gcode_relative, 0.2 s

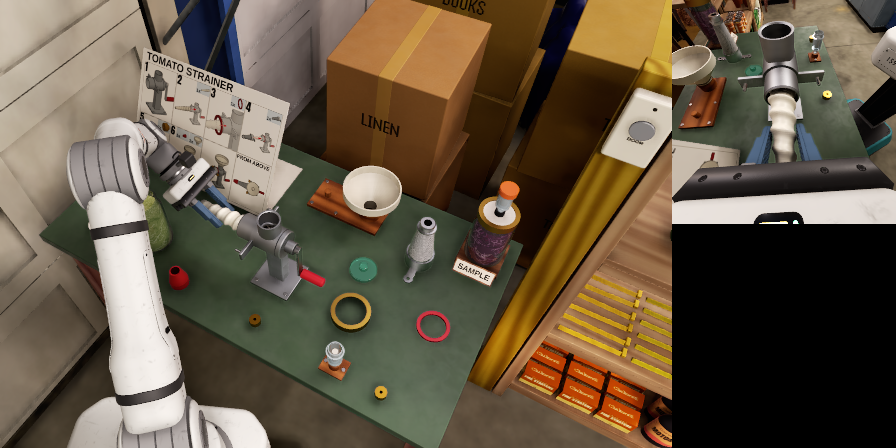R 566 40 146, -29 -68 -67, -92 39 0, 34. Camera -137 -260 1111, 59 4 -81, 9 -100 2

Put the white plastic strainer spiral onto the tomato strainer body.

G91 G1 X-0.9 Y-1.7 Z0.0 A0.0 B0.0 C0.0 S18.9
